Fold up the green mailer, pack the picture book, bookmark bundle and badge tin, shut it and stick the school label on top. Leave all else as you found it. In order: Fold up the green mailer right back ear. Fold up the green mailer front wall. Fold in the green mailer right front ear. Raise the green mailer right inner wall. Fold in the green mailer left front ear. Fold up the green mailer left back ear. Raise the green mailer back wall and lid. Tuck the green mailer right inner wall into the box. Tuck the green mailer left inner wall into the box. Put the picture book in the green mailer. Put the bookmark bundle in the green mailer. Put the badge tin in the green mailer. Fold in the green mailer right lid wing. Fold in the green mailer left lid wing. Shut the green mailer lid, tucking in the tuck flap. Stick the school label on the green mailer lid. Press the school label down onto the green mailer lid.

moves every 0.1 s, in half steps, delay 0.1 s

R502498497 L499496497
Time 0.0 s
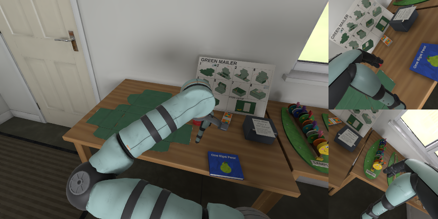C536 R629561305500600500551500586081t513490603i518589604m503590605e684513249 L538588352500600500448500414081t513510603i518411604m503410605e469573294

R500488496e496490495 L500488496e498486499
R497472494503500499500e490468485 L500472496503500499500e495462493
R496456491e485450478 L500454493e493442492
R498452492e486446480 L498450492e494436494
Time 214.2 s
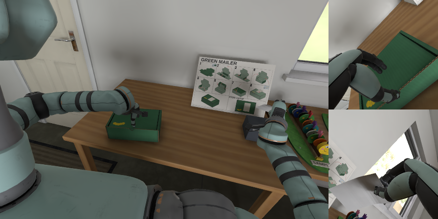C536 R618585387552544574525410536000t513534604i517544605m503544605e585594272 L474607386500600507494507400048t513491604i518431605m504430605e398574362

R413498503500498500500e491522508 L487472518505528496500t501486499i500508500m500504500
R392496507500496500500e488524514 L483474525506534494500t500496500i500504500m500504500
R389498508500494500500t500507498e482530520 L484482528506534494500t500497500i500505500m500505500
R392498507501494498500i500495498e479534525 L484488528507534495500t499500500i500504500m500505500
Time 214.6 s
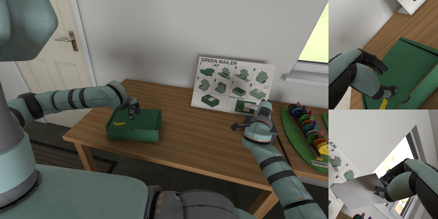C536 R603586388551544574525410536000t513534604i517544605m503544605e583597273 L472603390504599509477510403034t513482604i518437605m504434605e391575361

R393500506500494500500t501509497i500494498m501497499e474538529 L485496526507534495500t499497500i500505500m500505500
R393498506e470538536 L484498528506534494500i500505500m500505500
R393498506500496500500e466538540 L482496527506534494500t500497500i500505500m500505500
R392500507500494500500e462540543 L482498527507536495500t500497500i500505500m500505500
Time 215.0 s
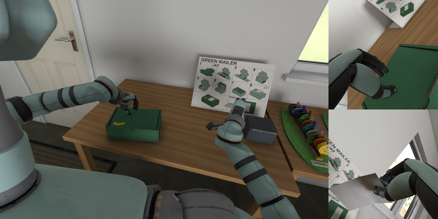C536 R579586389548544576524410537000t513535604i518543605m504544605e577605279 L469602396511599512453515413028t513481604i518442605m504440605e381578359

R392500507500494500500e455540546 L482498527506534497500t500497500i500505500m500505500
R393500506500494500500e450538547 L484496528505534496500t500497500i500504500m500505500
R393498506e445534547 L484498528506534494500t500497500i500505500m500505500
R392500507500494500500e442532550 L484498528507534495500t500496500m500505500
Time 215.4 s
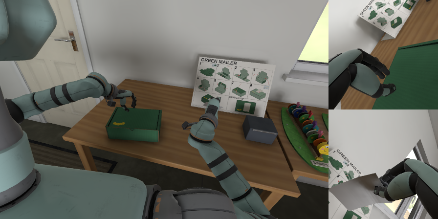C536 R555587391545544577522410538000t513535604i518543605m504544605e568614288 L466602403517598512433520429019t513478604i518447605m504446605e374579356

R393500506e438530548 L485496526507534495500t500496500i500504500m500505500
R395502507500494500500e435526546 L484498528506534494500t500496500i500503500m500504500
R395500507500494500500e433520545 L484496528507534495500t500496500
R393500506500494500500e430516543 L485496526507534495500t500496500
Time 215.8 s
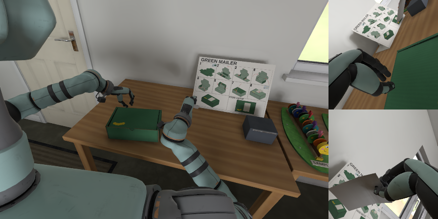C536 R531588393543544579521410539000t513535604i518543605m504544605e553621299 L463602410524596511418526450009t513473604i518452606m504451605e372579355

R393500506e426512541 L486496524506532497500t500498500i500502500
R395500507500494500500e425508538 L492496514504520498500t501491497i499507497m500504498
R395500507500494500500e427504535 L498496503503508499500t500499500i500499500m500501500
R396500505500494500500e426500534 Lt500494498i500503498m500502499
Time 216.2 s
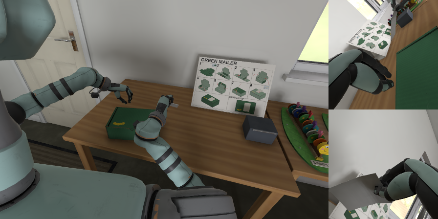C536 R507588394540544580520410539000t513535604i518543605m504544605e537624307 L460602415529595509410531469002t513469604i517455605m504453605e375580356

R396500505500494500500e425496531 Lt501488496i500507497m500503499
R393500506500494500500e422492527 Lt502481491i499512494m500506497
R402500506e428488521 Lt502487494i499509496m500504498
R442498501502496501500 Lt500506503i500496502m500496502
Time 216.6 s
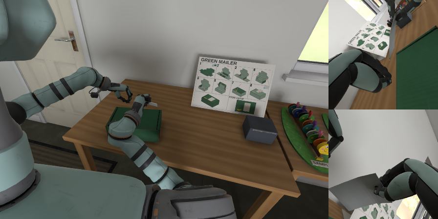C536 R480589396537544582518410540000t513535604i518543605m504544605e515623315 L460602415529595509410531470000t512462602i517457604m504457603e375580356

R483496497 Lt500507503i501496502
R501498498t501507497i499495498
Rt500505498i499496499m500498499
hold
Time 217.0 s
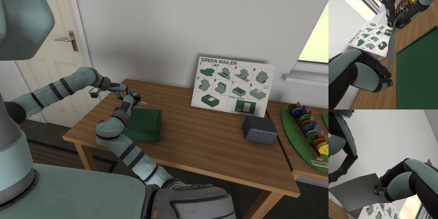C536 R475589396536543583517410540000t513535604i518543605m504544605e513623315 L460602415529595509410531470002t512468604i518453606m504453605e375580356

Lt501500500
R505498496i500496498 L502496497
L503496495
R505498496
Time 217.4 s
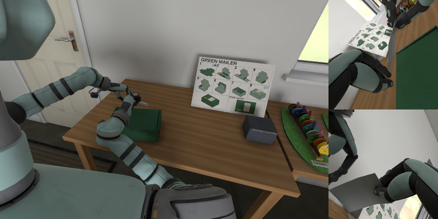C536 R476589396536543583517410540000t513534604i518543605m504544605e514623315 L460602415529595509410531470003t512468604i518453606m504453605e375580356

hold
hold
R502520501
R502542504
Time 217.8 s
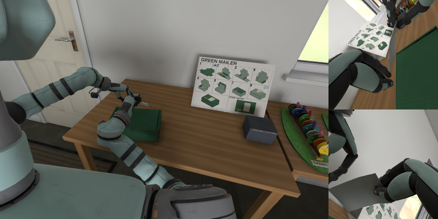C536 R476589396536543583517410540000t513534604i518543605m504544605e514623315 L460602415529595509410531470003t513468604i518453606m504453605e375580356

R502546497
R501540489
R501534482e509510484
R499532478e509510484 L506498497
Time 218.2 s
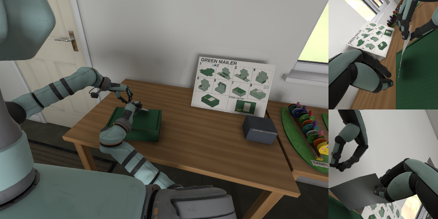C536 R476599396536543583517410540000t513534604i518543605m504544605e516626311 L461602415529595509410531470003t513468604i518453606m504453605e375580356

R500528479 L527510493
R501528482 L547524490
R500528484 L555530488
R499526486 L555530488
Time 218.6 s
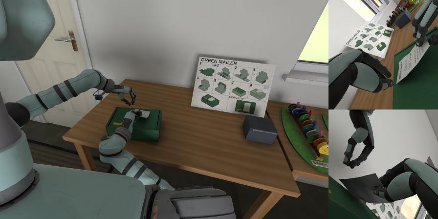C536 R476606392536543583517410540000t513534604i518543605m504544605e517628307 L466605414529595509410531470003t513468604i518453606m504453605e378582356

R500514491 L543528490
L527526493
L513524494
Rt501504499i500497499 L502522497
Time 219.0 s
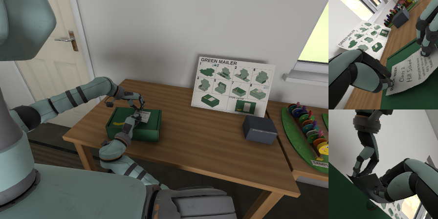C536 R476610390536543583518410540000t513534604i518543605m504544605e517629304 L475612412529595509410531470003t513468604i518453606m504453605e385586357

Rt500502500i500499500m500499500 L499514497
Rt500500499i500501500m500500499 Lt500503501
Rt500499500i500502500m500501500 Lt499505502
Rt500498500i500503500m500502500 Lt499507502
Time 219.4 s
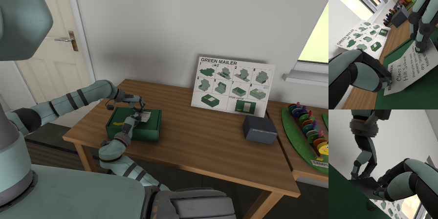C536 R476610390536543583517410540000t513533604i518543605m504545605e517629304 L475614412530595510410531470000t513464603i518453606m504453605e385587356

Rt500498500i500504500m500503500
Rt500494500i500507500m500507500 Lt499508503
Rt500492500i500507500 Lt499509503
Rt500492500 Lt499510503
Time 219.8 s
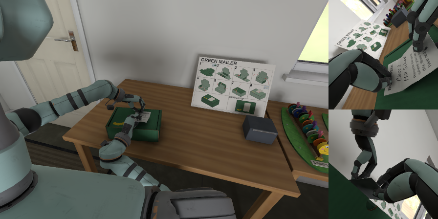C536 R476610390536543583517410540005t513530604i518547605m504548605e517629304 L475614412530595510410531470000t513464603i518453606m504453605e386587356

Rt500494500i500503501
Rm500501500 Lt499511503
Lt499512503
Lt499512502
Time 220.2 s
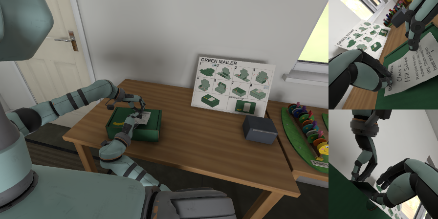C536 R476610390536543583517410540018t513522604i518553605m504552605e517629304 L475613412530595510410531470000t513465604i518453606m504453605e386587356

Rt499500500 Lt499513502
Rt500501500 Lt499514502
R502496497t500503500i500501500m499501500
R501498489 Lt499514503
R499500481t499502500m500502500 Lt499515503
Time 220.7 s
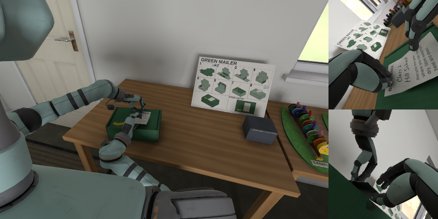C536 R476610390536543583518410540018t513522604i518553606m504553605e517629304 L476613412530595510410531470001t513466603i518453606m504453605e386587356

R498498471
R498494464t498500500i500502500m500502500 Lt497515503
R499494462t500499500e505506482
R499494461t500499500e505506482 Lt497516503
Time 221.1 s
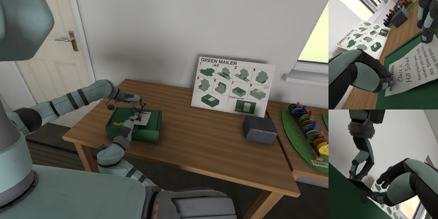C536 R476610384536543583518410540018t513524605i518554606m504555605e518631301 L476613412530595510410531470001t514467604i518453606m504453605e386587356

R499496474
Lt496516503
R500498500
Lt496517503
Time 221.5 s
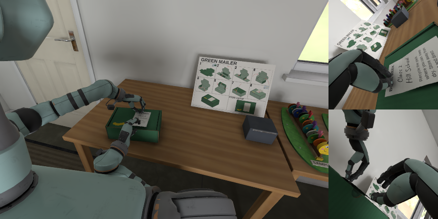C536 R475610379536543583518410540020t513523605i518556606m503556605e518632298 L476613412530595510410531470002t514467604i518453606m504453605e386587356

hold
hold
R499498502 Lt496518503
hold
